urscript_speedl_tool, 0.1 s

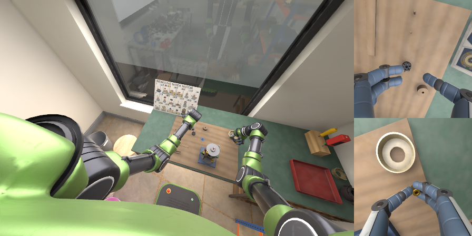R 464 874 379, 9 99 -5, 85 -10 -52, 2, tips 0 -8 144, 12 8 145, -12 13 146. L 120 838 504, 0 100 -3, 17 3 98, 35, tips 0 27 130, 12 -26 131, -12 -26 131. Base. Camera 947, 0 82 57, 100 0 0

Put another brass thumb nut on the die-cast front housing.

speedl(in_tool([-0.115, -0.064, -0.167, 0.01, 0.04, -0.17]), a=5) # right
rq_move(255) # right
set_thumb([0.000, 0.000, 0.000]) # right
set_index([0.000, 0.000, 0.000]) # right
set_middle([0.000, 0.000, 0.000]) # right
speedl(in_tool([0.000, 0.000, 0.000, 0.00, 0.00, 0.00]), a=5) # left
rq_move(184) # left
set_thumb([0.000, 0.000, 0.000]) # left
set_index([0.000, 0.000, 0.000]) # left
set_middle([0.000, 0.000, 0.000]) # left
set_base([0.000, 0.000, 0.00])
